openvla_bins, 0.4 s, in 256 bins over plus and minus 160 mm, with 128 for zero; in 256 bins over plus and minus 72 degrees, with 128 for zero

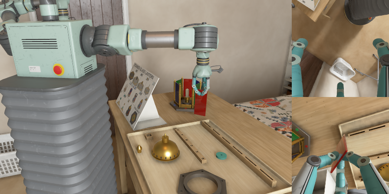R 282 -22 1189, 4 92 38, -50 35 -79, 1, tips 0 -11 147, 6 4 146, -6 4 146. L -456 -316 1354, 4 93 35, -3 35 -93, 142, tips 0 82 147, 71 -41 147, -71 -41 147. Base. Camera 1371, -4 -93 -35

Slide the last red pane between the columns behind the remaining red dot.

108 103 193 128 114 122 0 128 129 128 129 128 128 127 128 128 128 128 128 128 128 128 255 128 128 128 128 128 128 128 128 128 128 128 128
